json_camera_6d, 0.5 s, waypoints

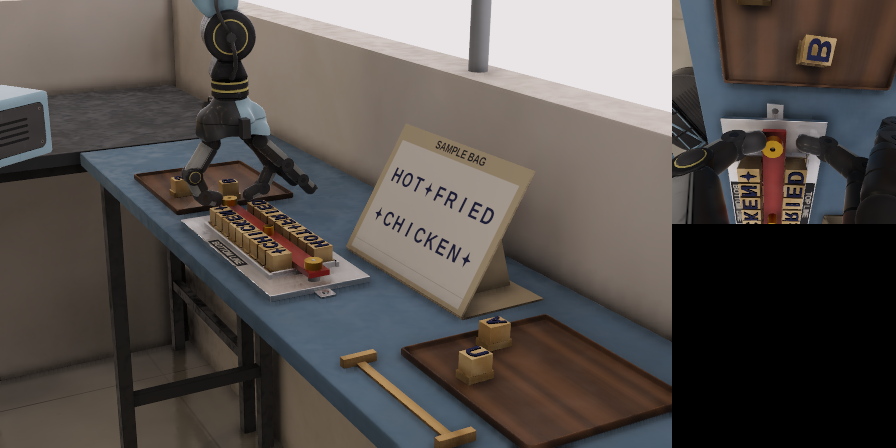R -169 -40 1649, 1 94 34, 89 -16 43, 35, tips 0 -33 160, 30 123 159, 0 25 160, -30 125 157. Camera 535, 0 -95 -33
{"arm": {"position": [-0.169, -0.040, 1.649], "rotation": [-0.463, -0.295, 0.836, 0.886, -0.162, 0.434], "gripper": 0.035, "thumb": [0.000, -0.033, 0.160], "index": [0.030, 0.123, 0.159], "middle": [0.000, 0.025, 0.160], "ring": [-0.030, 0.125, 0.157]}}

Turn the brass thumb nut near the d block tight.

{"arm": {"position": [-0.185, -0.032, 1.626], "rotation": [-0.458, -0.293, 0.839, 0.889, -0.162, 0.428], "gripper": 0.029, "thumb": [0.000, -0.027, 0.158], "index": [0.030, 0.126, 0.156], "middle": [0.000, 0.025, 0.160], "ring": [-0.030, 0.124, 0.157]}}
